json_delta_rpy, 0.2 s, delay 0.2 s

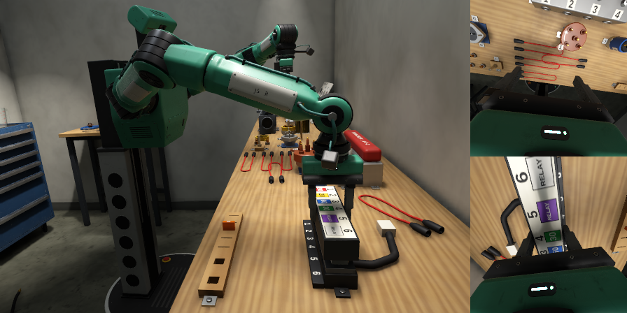R 667 -613 85, -1 1 -100, -100 -1 1, 57. L 590 19 296, 0 0 -100, 0 -100 0, 110. Base. Camera 581 -1219 377, -16 95 -26, 99 15 -7

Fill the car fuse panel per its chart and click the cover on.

{"right": {"position": {"x": 0.4, "y": 0.1, "z": -5.6}, "grip": 0.46}, "left": {"position": {"x": -0.4, "y": -0.1, "z": 0.2}}}
